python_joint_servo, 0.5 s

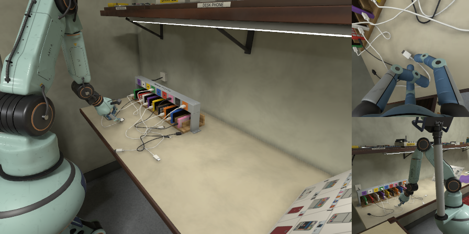R joints -46 26 141 41 -34 165, 341 268 48, 58 17 -79, -76 -23 -61, 27, tips 0 29 103, 15 9 147, -15 9 146. Torso joints 287. Base. Camera 7 -655 536, 55 70 -46, 79 -62 1
arm.servo_j([-0.798, 0.456, 2.458, 0.715, -0.590, 2.876])
arm.gripper.move(0.027)
arm.move_thumb(0.000, 0.029, 0.103)
arm.move_index(0.015, 0.009, 0.147)
arm.move_middle(-0.015, 0.009, 0.146)
torso.move(0.287)
base.move(0.000, 0.000, 0.000)

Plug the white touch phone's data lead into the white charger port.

arm.servo_j([-0.761, 0.488, 2.438, 0.584, -0.578, 2.910])
arm.gripper.move(0.026)
arm.move_thumb(0.000, 0.030, 0.103)
arm.move_index(0.014, 0.009, 0.147)
